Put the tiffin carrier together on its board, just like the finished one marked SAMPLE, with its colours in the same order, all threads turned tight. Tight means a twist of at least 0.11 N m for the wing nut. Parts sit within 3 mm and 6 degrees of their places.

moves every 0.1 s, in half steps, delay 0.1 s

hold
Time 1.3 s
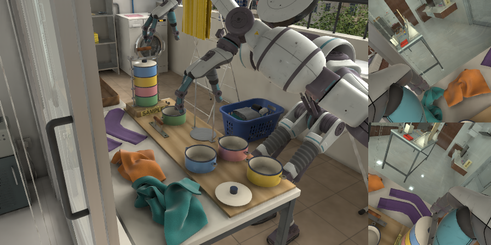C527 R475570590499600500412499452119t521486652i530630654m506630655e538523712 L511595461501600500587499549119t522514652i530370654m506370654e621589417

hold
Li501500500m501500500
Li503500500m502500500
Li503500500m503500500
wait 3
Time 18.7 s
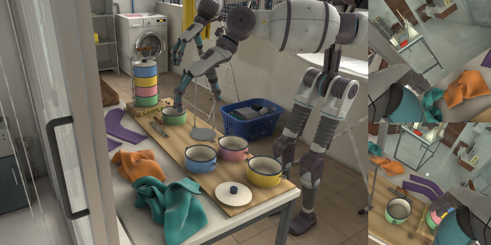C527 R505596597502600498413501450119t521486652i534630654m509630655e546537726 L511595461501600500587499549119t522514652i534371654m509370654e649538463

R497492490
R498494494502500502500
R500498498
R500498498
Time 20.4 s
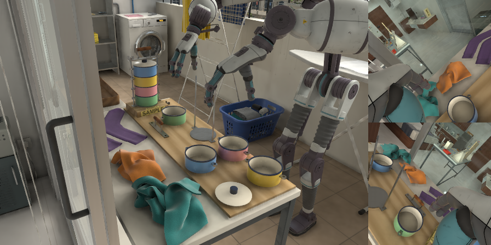C527 R499605582495600502440499420119t521486652i534630654m509630655e540539715 L538592463500600499596500527119t522513652i534371654m509371654e677537454

R480534457498466506500e485510463 L599492506502524498500
R481536459500466506500 L595492506502524498500
R483538459500464504500 L589494507504522498500
R481536459500464504500 L567494505504518498500
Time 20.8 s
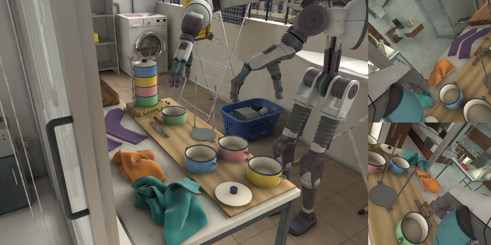C527 R495613573491600501462498407119t521486652i534630654m509630655e537542707 L559591465500600499599500510119t522513652i534371654m509371654e698533451

R481538459502464504500 L544496502502512500500
R481538459502464504500 L520500502
R481536459500464504500
R481538459500466504500 L498500500502500498500
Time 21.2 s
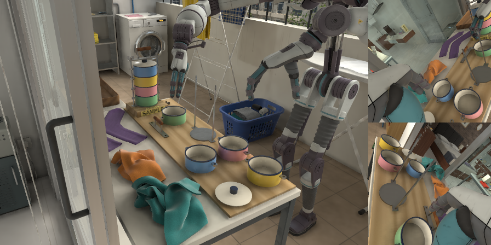C527 R491621565488599500488499401119t521486652i534630654m509630655e534545696 L569590466500600499600500501119t522513652i534371654m509371654e708531451

R483538463500468504500
R488536475500478504500
R495534490500490502500e498512476
R500522498
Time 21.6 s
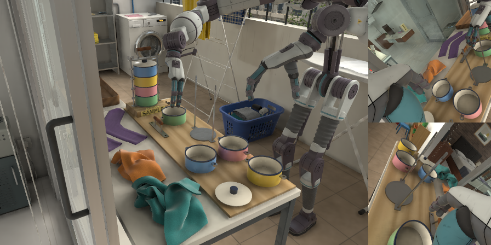C527 R488629557486599498510499400119t521486652i534630654m509630655e532550685 L569590466501600500600499501119t522513652i534371654m509371654e708531451

hold
hold
hold
R498502500
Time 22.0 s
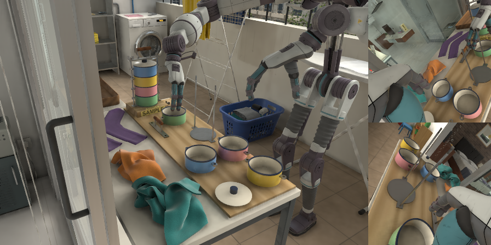C527 R488631557486599498511499401119t521486652i534630654m509630655e532551684 L569590466501600500600499501119t522513652i534371654m509371654e708531451

R498516500
R498532502502500500500
R500548502
R500554500
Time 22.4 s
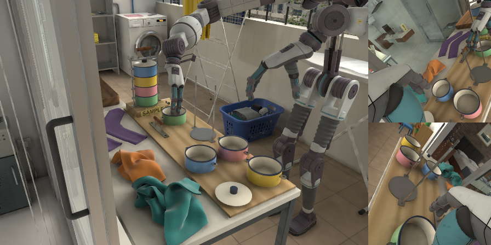C527 R487636557486599498511500401119t521486652i534630654m509630655e533552683 L569590466501600500600499501119t522513652i534371654m509371654e708531451

R500550500
R498534500
R500518500
hold
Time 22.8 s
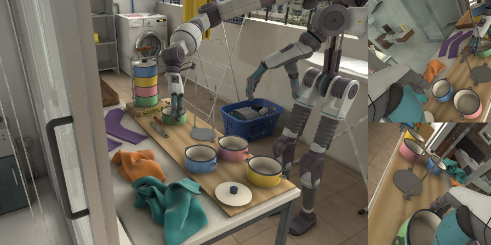C527 R487645557486599498511500401119t521486652i534630654m509630655e534558681 L569590466501600500600499501119t522513652i534371654m509371654e708531451

hold
hold
hold
R500498500t500503501i500494501m500497500
R500496500498498502500t500506501i500490501m500493500
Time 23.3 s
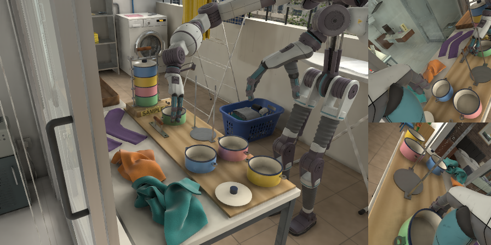C527 R487645557486599498511500401119t521486652i534629654m509630655e534558681 L569590466501600500600499501119t522513652i534371654m509371654e708531451

R500498500t500509501m500491500
R500502502500500500500i500495500m500490500
Ri500501500m500495500
Ri500499500m501500500
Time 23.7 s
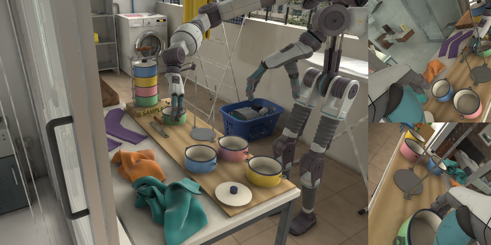C527 R487645557485599498511499401106t522494653i534621655m509620654e534558681 L569590466501600500600499501119t522513652i534371654m509371654e708531451

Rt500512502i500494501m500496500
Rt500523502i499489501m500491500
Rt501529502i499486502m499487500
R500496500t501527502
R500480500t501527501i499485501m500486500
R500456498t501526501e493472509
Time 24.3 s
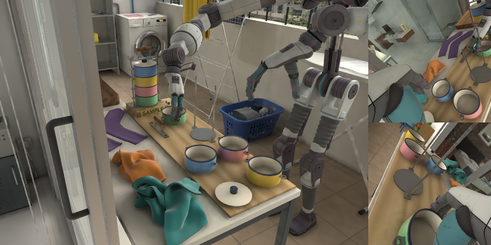C527 R487645557486599498511499401102t521497653i534620655m509620654e534558682 L569590466501600500600499501119t522513652i534371654m509371654e708531451

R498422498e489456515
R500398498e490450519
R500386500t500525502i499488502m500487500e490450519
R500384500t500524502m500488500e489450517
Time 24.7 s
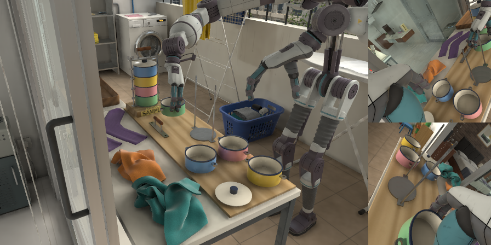C527 R487631557485599498511499401102t522497653i534618654m509620654e532550684 L569590466501600500600499501119t522513652i534371654m509371654e708531451

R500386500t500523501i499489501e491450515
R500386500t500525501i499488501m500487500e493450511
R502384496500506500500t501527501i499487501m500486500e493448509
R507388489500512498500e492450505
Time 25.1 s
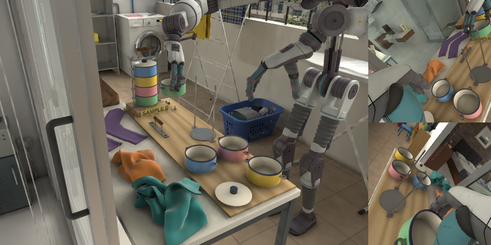C527 R487604557485599498511499401102t521497653i534618655m509620654e530537688 L569590466501600500600499501119t522513652i534371654m509371654e708531451

R517406483500522498500t501525501e492454501 L502502500
R520420478500532500500m500487500
R522444474500538500500t500524502i499488502m500488500
R524464474500538500500t500523502
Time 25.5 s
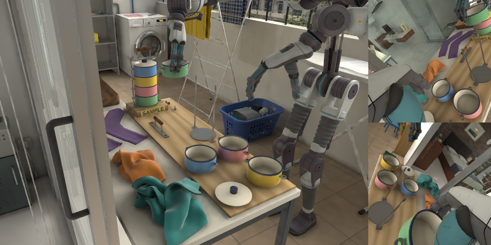C527 R490587554485599500496499400102t522497653i534618655m509620655e529530689 L569590466501600500600499501119t522513652i534371654m509371654e708531451

R524482474500538500500i499489501
R524486474500538500500t501525502i499488501m500487500
R524492474500538500500t501528501i499487501m500486500
R524494474500538500500
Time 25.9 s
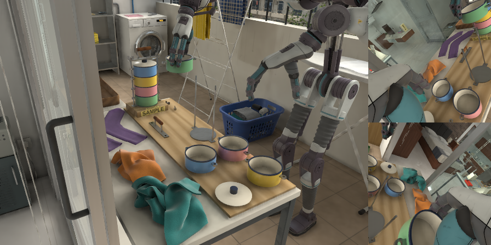C527 R496581549487599504465499406102t521497653i534618655m509620655e528527683 L569590466501600500600499501119t522513652i534371654m509371654e708531451

R524496474500540500500e493494462
R526496474500540500500e492492456
R524494474500538502500
R524496474502538502500
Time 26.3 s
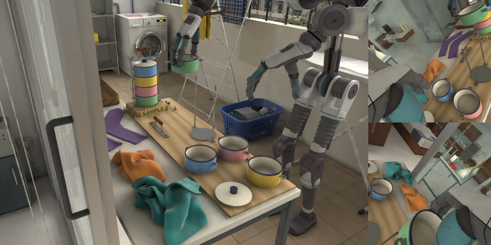C527 R500580544489599507442499418101t522497653i534619655m509620655e527526678 L569590466501600500600499501119t522513652i534371654m509371654e708531451

R524496474502538500500t501526501i498487501
R524496474502538500500
R524496474502538500500
R526496474502538500500e499494434
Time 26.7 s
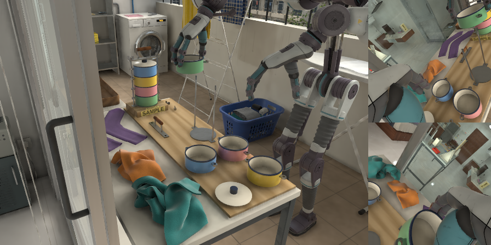C527 R505580539491599510422499437102t522497653i534618655m509620655e526527667 L569590466501600500600499501119t522513652i534371654m509371654e708531451

R526496474500540502500e501494434
R524494474500540502500t501525501m500487499e502496432
R524496474502538500500e504500429
R524496474502538500500e506502429
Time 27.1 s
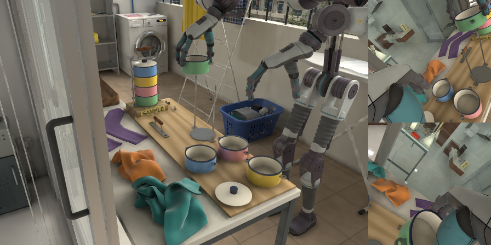C527 R511579533494599511406499465102t522497653i534618655m509619654e526526650 L569590466501600500600499501119t522513652i534371654m509371654e708531451

R524496474502538500500t500524501i499488501m500488500e508502429
R524498474502538500500e512504429
R524500474502538500500t500522502i499489501m501489500e512496429
R524506476502538500500i499490501e513474433
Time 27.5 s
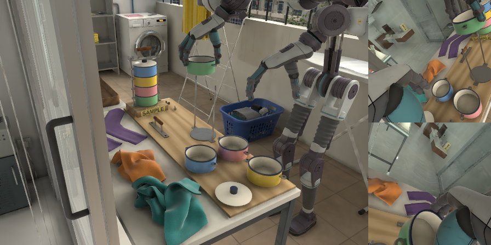C527 R516578528498599512400499493102t522497653i534618655m508619654e528527636 L569590466501600500600499501119t522513652i534371654m509371654e708531451

R518530480502530500500t500521502m501490500e510464445
R513550487502520500500m500490500e509480461
R506556496e506508479
R502544500t500523501m500489500e503520492
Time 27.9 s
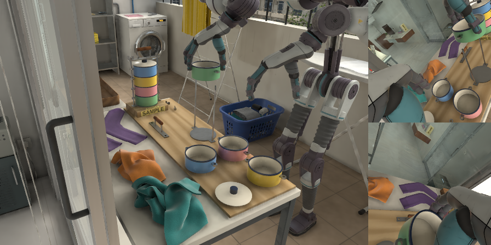C527 R519584524501599513401499511102t522496653i534618655m509619654e530522628 L569590466501600500600499501119t522513652i534371654m509371654e708531451

R500522500500500500500e502512500
R500510502e500504500
R500500500
Rt500521502
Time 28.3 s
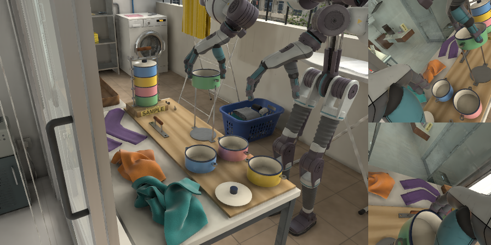C527 R519590524501599513401500513102t522497653i534618655m509620654e531525627 L569590466501600500600499501119t522513652i534371654m509371654e708531451

Rt500520502m500490500
R500498500i499490501
Rt500520502
Rt500521502
hold
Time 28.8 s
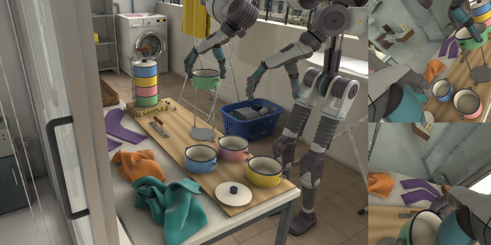C527 R519590524501599513401500513102t522496653i534618655m509619654e530525627 L569590466501600500600499501119t522513652i534371654m509371654e708531451

R500502498500502500500t500523501i499489501m500489500
R498506498
R498508498502504500500
R496506498t500522502
R498506496502502500500t500521502i499490501
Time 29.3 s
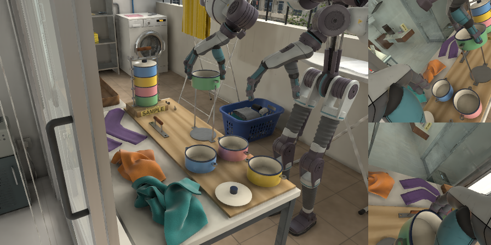C527 R519591524502599514401500514102t521497653i534618654m509620654e531526627 L569590466501600500600499501119t522513652i534371654m509371654e708531451

R500508498t500520502m501490500
R502510500
R500510500t500521502
R500510500t500522502m500489500
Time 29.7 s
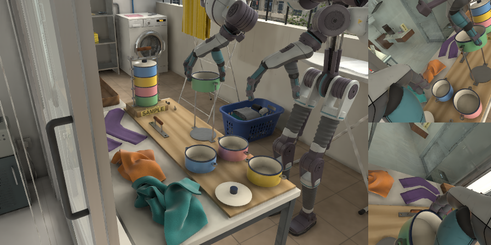C527 R519593524502599515401500515102t521496653i534618654m509619654e531527625 L569590466501600500600499501119t522513652i534371654m509371654e708531451

R500508500
R500506500i499489501
Rt500523501
hold
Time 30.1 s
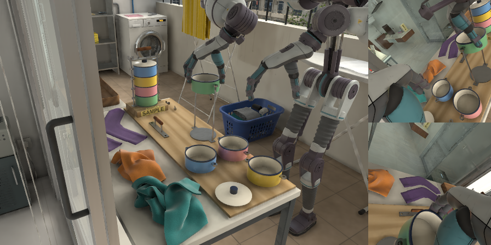C527 R519595524502599515401500515102t521496653i534618654m509619654e531528625 L569590466501600500600499501119t522513652i534371654m509371654e708531451

hold
Rt500522502
R500508502
R500524500t500520502i499490501m500490500
R500548500
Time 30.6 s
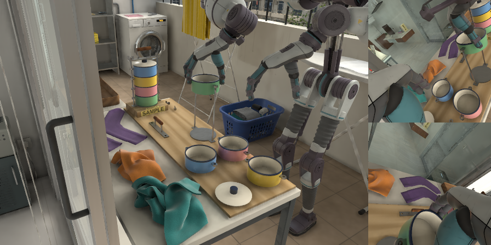C527 R519596524502599515401500515102t521496653i534618654m509619654e531528625 L569590466501600500600499501119t522513652i534371654m509371654e708531451

R498570500t500522501m500489500e505532494
R500586500e507538493
R500592500e509544491
R500592500e511548491
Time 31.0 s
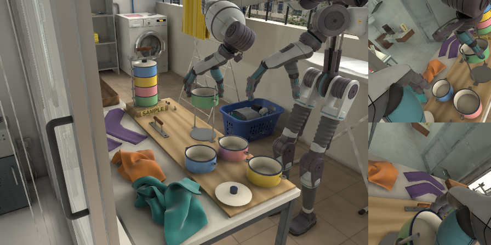C527 R519611524502599515401500515102t521497653i534618654m509619654e533535624 L569590466501600500600499501119t522513652i534371654m509371654e708531451

R502594500t500520502m500490500e513548491
R502592500t500519502i499491501e515546491
R500590500e515546491
R500578500500500502500e513540491
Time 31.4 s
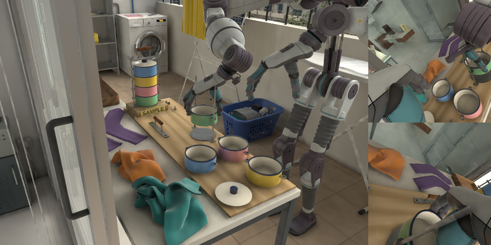C527 R518633524502599515401500515102t521496653i534618654m509619654e536547622 L569590466501600500600499501119t522513652i534371654m509371654e708531451

R502558500e511530493
R500536500
R498522500
R502520502t500521502i499490501
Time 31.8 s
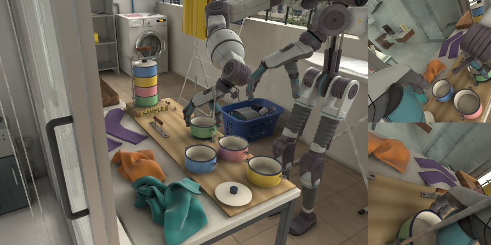C527 R518642523501599516401499515102t521496653i534618654m509619654e538551620 L569590466501600500600499501119t522513652i534371654m509371654e708531451

hold
hold
hold
hold
